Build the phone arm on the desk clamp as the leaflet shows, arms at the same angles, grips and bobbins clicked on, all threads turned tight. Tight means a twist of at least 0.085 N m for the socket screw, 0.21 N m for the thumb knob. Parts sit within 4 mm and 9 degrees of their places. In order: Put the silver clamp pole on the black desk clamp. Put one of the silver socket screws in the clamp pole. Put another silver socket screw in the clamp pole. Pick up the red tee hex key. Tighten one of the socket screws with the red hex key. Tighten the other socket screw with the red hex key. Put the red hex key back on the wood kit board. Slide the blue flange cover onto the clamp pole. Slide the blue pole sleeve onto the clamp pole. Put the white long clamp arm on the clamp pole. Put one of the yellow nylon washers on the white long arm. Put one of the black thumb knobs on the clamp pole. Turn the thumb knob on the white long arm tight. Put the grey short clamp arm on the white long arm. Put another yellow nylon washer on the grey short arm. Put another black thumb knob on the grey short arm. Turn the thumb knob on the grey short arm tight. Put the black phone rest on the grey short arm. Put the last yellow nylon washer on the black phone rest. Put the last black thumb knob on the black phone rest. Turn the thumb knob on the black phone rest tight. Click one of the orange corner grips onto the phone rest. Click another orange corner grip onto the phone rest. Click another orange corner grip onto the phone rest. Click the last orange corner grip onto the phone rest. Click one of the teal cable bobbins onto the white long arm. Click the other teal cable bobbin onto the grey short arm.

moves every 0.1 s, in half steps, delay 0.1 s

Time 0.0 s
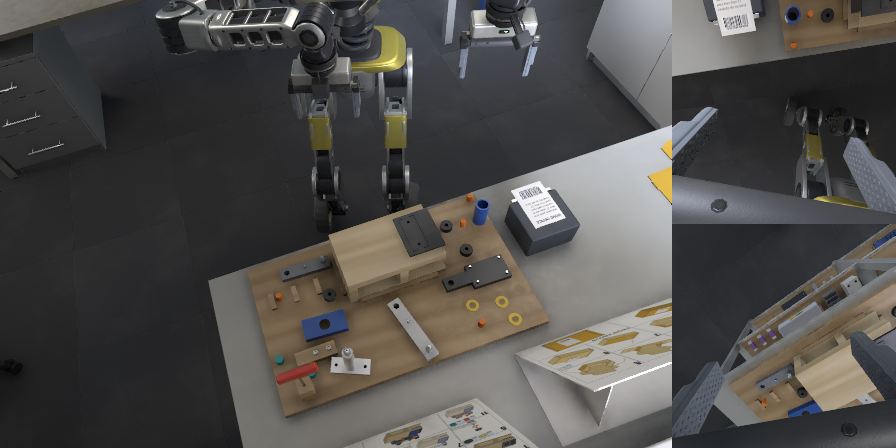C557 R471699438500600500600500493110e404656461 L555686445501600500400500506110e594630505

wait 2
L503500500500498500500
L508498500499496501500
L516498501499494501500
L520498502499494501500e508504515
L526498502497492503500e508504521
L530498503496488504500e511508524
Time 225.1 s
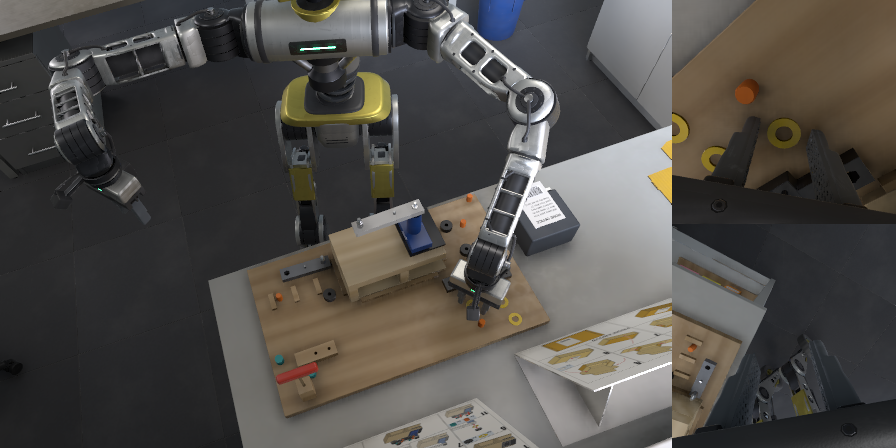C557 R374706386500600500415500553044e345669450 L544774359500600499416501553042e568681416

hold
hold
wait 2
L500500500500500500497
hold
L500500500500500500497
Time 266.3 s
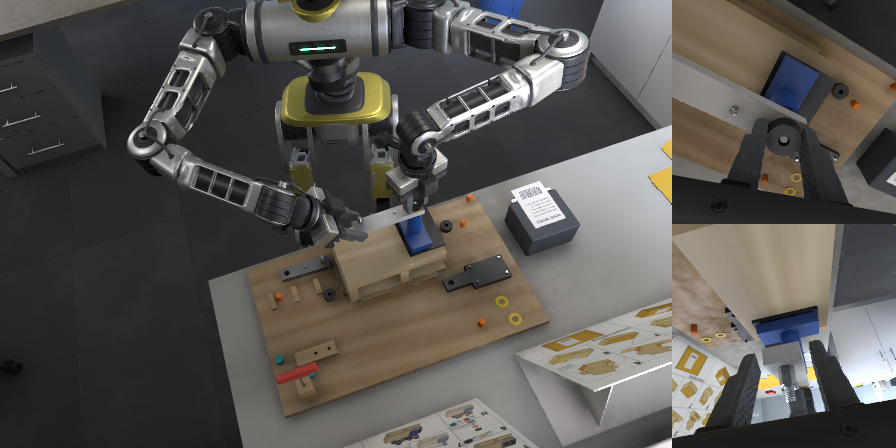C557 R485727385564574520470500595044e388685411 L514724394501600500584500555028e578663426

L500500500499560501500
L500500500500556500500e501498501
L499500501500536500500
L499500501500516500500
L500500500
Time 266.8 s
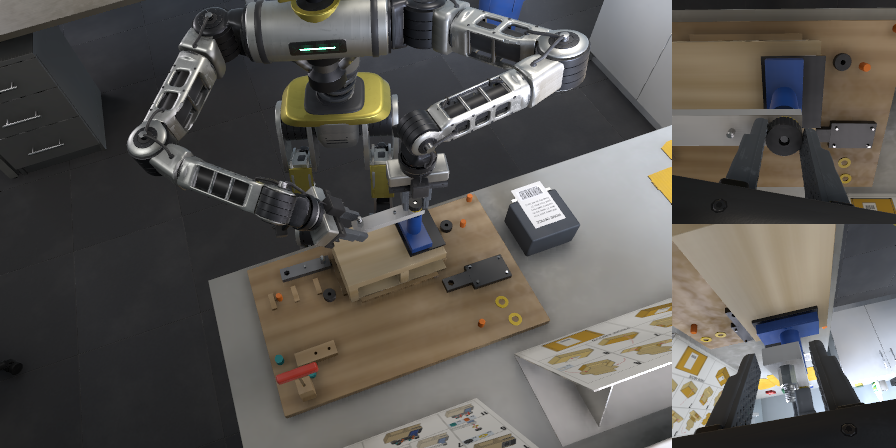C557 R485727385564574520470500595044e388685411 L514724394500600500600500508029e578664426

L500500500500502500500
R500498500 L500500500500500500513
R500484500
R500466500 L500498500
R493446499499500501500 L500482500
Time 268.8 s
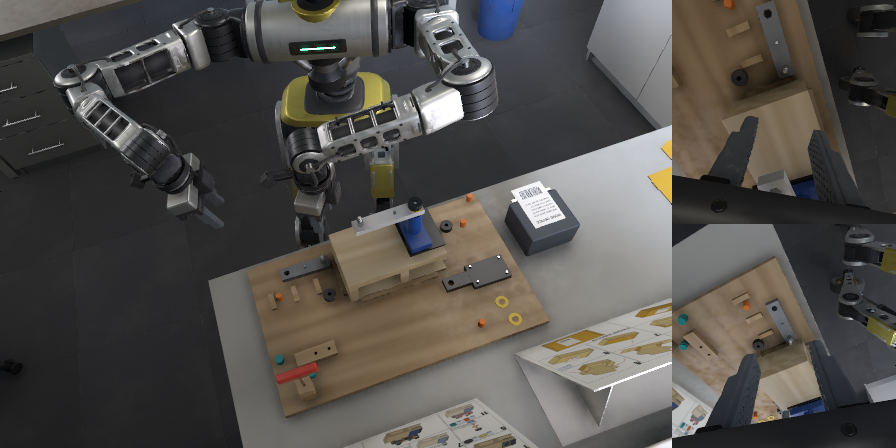C557 R413708386526597505492497600044e354667436 L464724387501600501519499598045e535656405

R387494500496510521500 L418554488499438501500e412526494
R387494500496510521500 L437568490499452501500
R394494499496508521500 L463584493499470501500
R405496501498508520500 L482598496499486501500
R428496501499506516500 L496600499e483552498
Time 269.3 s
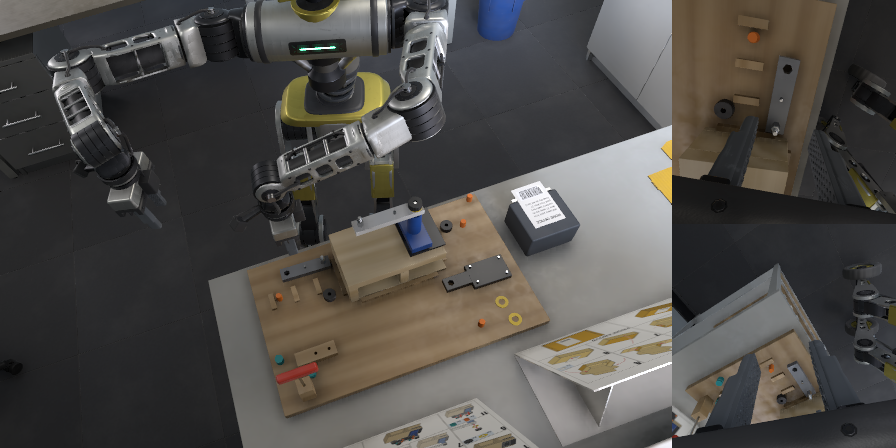C557 R383707386507600500500500600044e347667447 L447742385501600500474500597045e513665404

R450496500499504510500 L500592500500498500500
R476498499500502506500 L501570499
L500546500
L501520499
hold
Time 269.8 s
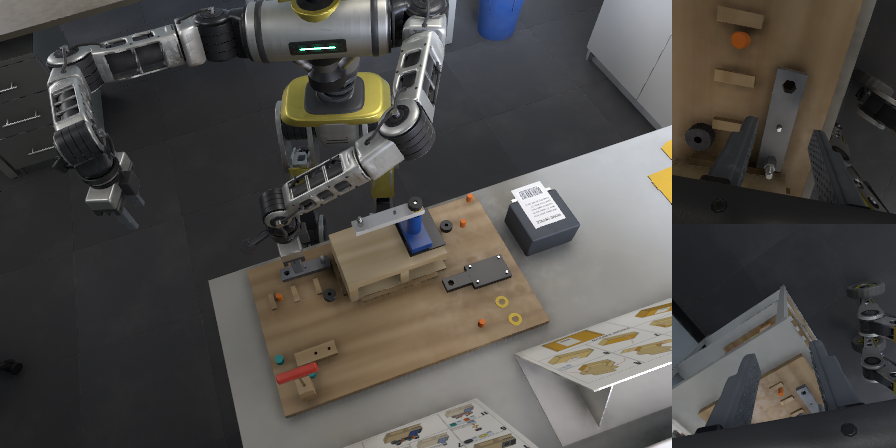C557 R374706386500600500503500600044e346667450 L446761385501600500472500596045e509677404

L501500499
R500500500
L500502500
L500510500499500501500
L501522499
L501540499
L500552500501500501500
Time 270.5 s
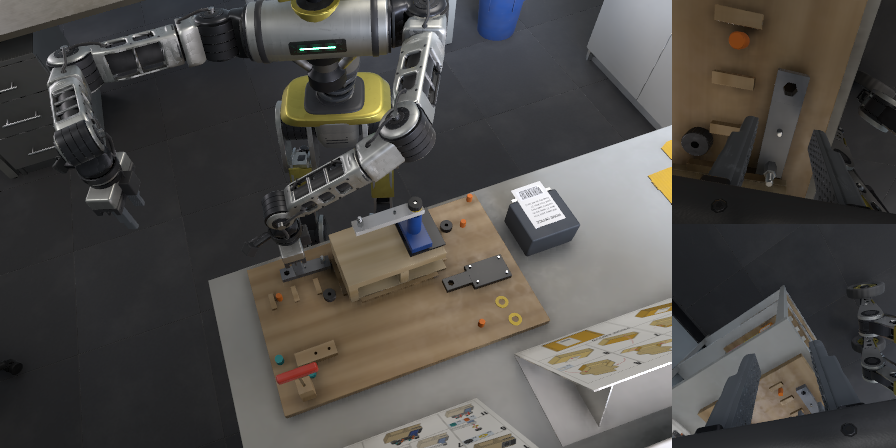C557 R374706386500600500503500600044e346667450 L447763385500600500473501596045e510679404

L500544500
L500528500
L500514500
L500506500
hold
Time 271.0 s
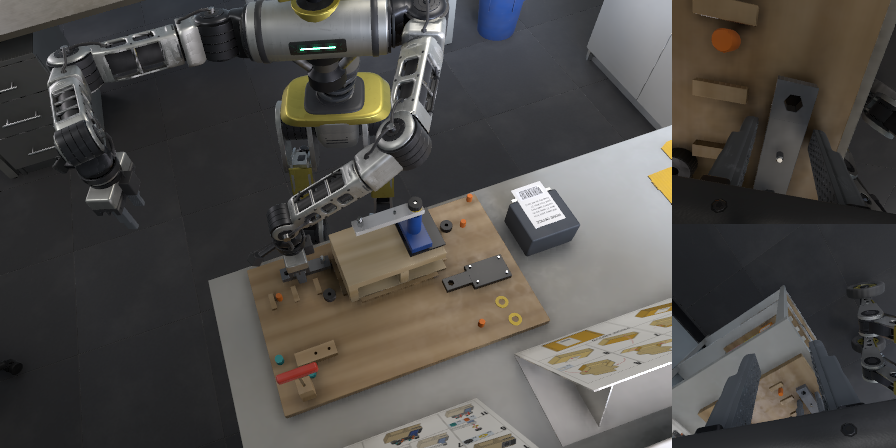C557 R374706386500600500503500600044e346667450 L447773385500600500473500596045e508686405

hold
L500500500499500501465
Le499492499
hold
hold
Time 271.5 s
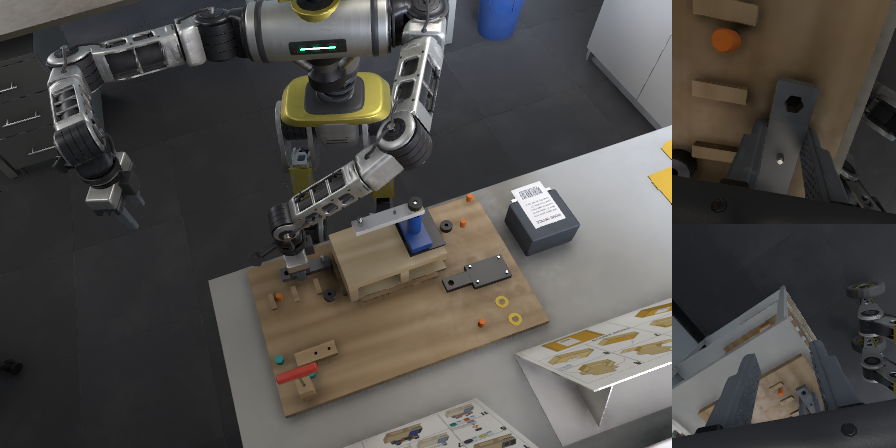C557 R374706386500600500503500600044e346667450 L447773385499600500473500596029e508685404

hold
hold
L500488500
L500472500
L499450499
L500432500501500499500
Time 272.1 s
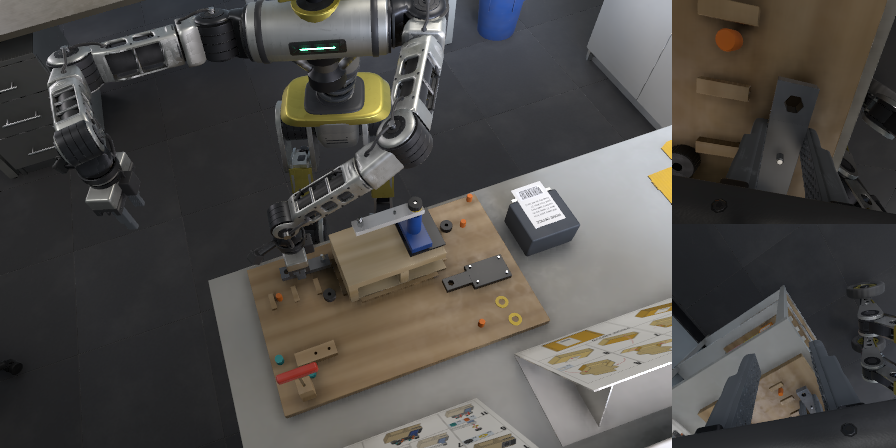C557 R374706386500600500503500600044e346667450 L447771385499600499473500596029e509683404

L504418501501490499500
L509414503500476500500e520438497
L516418504500454500500
L526426505501434499500
L531432508503420500500
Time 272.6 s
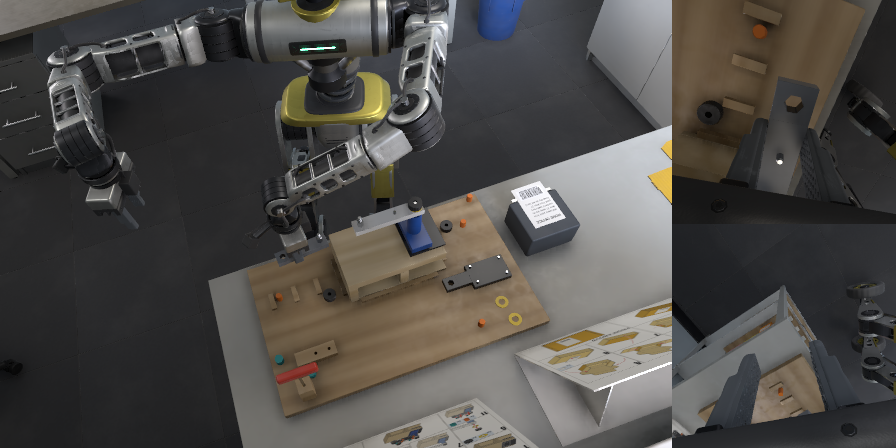C557 R374706386500600500503500600044e346667450 L448750385499600499455501589029e514669403

L533436509500410500500e537442507
L536438509501404499500e534442510
L536438509501402499500e534446513
L534438507501404501500e534446516
L536438509501404501500e532446519
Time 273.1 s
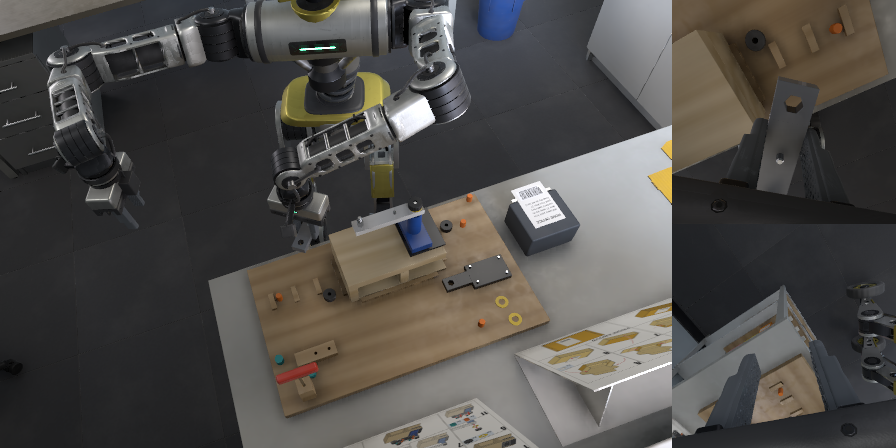C557 R374706386500600500503500600044e346667450 L457734387500600499406500535029e524655405

L536438509501404499500e532448522
L533440509501406499500e529450525
L529452508500416500500e525458523
L524468506500432500500e520468519
L516486504501456499500e510480512
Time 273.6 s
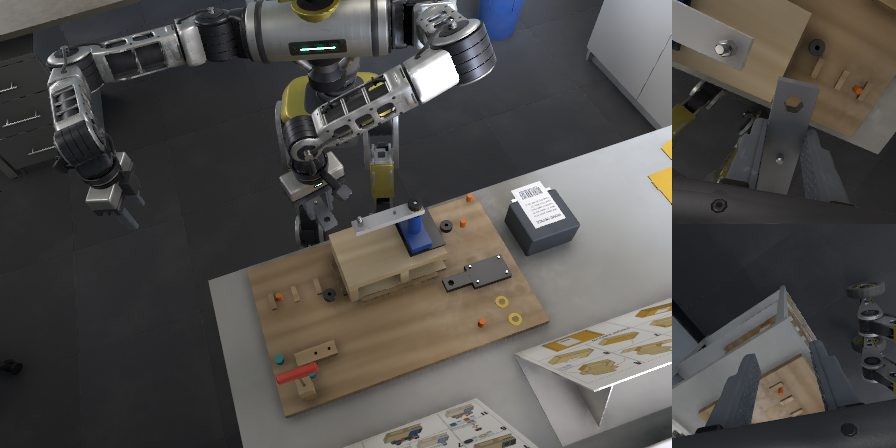C557 R374706386500600500503500600044e346667450 L466716390500600499417500444029e532641411

L510498501500474500500
L503502500500488500500
L501500499
hold
hold
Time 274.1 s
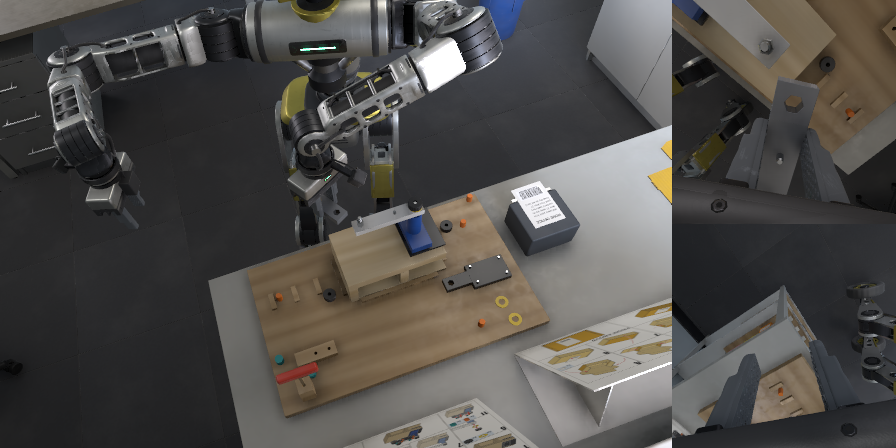C557 R374706386500600500503500600044e346667450 L469715390500600500433500426029e534638413

L516500501
L534502502
L548508501
L551516501501498501500
L535526500
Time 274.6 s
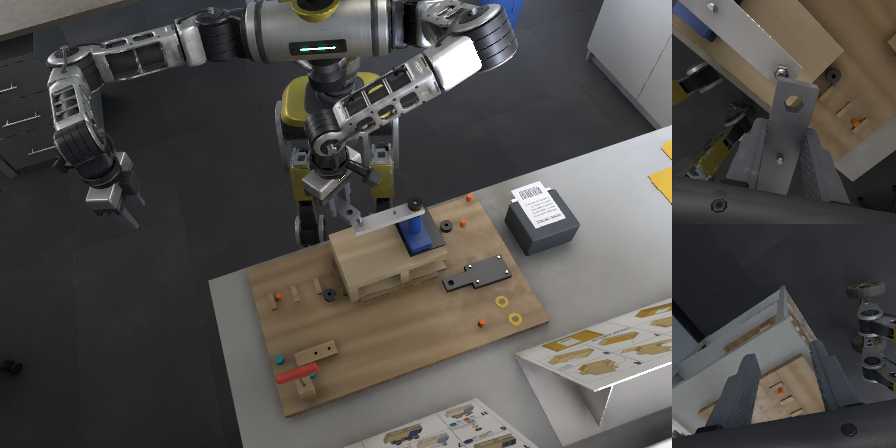C557 R374706386500600500503500600044e346667450 L477716390500600500433500426029e540638414

L517530500
L503522500
L500512500
L499508501
hold
